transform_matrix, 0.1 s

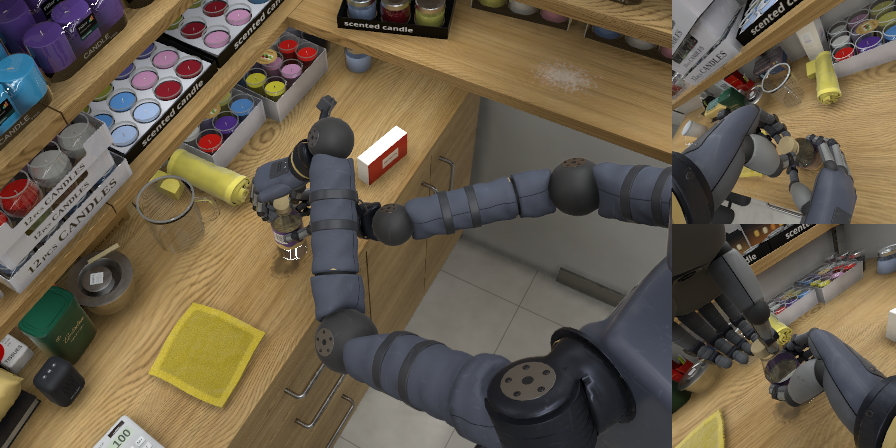R 670 230 90, 34 81 -47, 92 -39 0, 47, tips 15 16 124, 21 77 125, 4 79 125, -12 78 122, -27 85 109. L 670 230 155, 1 0 -100, -64 -76 -1, 22, tips 16 -29 124, 21 -66 126, 4 -65 126, -12 -59 122, -28 -61 109. Camera -73 533 1211, 50 -27 -82, -57 -82 -7
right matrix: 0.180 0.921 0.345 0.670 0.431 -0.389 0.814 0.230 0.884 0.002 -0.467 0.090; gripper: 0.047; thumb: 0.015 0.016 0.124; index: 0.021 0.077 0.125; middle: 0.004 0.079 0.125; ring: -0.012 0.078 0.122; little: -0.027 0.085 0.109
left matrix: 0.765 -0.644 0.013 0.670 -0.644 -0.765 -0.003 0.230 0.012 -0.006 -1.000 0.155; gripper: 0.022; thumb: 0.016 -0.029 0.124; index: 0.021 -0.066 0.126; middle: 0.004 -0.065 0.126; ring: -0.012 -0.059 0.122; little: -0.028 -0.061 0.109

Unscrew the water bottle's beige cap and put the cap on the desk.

right matrix: 0.181 0.921 0.345 0.670 0.431 -0.390 0.814 0.230 0.884 0.002 -0.467 0.090; gripper: 0.032; thumb: 0.015 0.042 0.118; index: 0.020 0.063 0.123; middle: 0.004 0.071 0.123; ring: -0.012 0.074 0.121
left matrix: 0.913 -0.408 0.001 0.671 -0.408 -0.913 0.003 0.230 0.000 -0.003 -1.000 0.156; gripper: 0.007; thumb: 0.019 -0.059 0.111; index: 0.020 -0.046 0.119; middle: 0.004 -0.054 0.122; ring: -0.012 -0.060 0.122
